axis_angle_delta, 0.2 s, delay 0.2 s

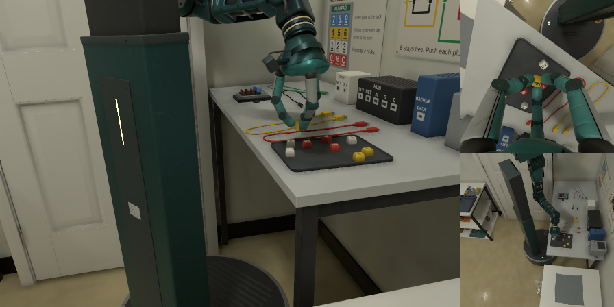R 55 -292 80, 0 0 -100, 55 84 0, 15, tips 0 -15 152, 15 8 152, -13 8 152. Base. Camera -521 -652 269, 67 65 -36, 68 -73 -4

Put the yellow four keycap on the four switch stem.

position: 7.4 4.5 -0.1; rotation: 0.01 -0.01 1.00 9.3; gripper: 0.0; thumb: 0.0 0.3 -0.1; index: -0.4 -0.3 -0.2; middle: 0.4 -0.2 -0.2
base: 0.0 0.0 0.0
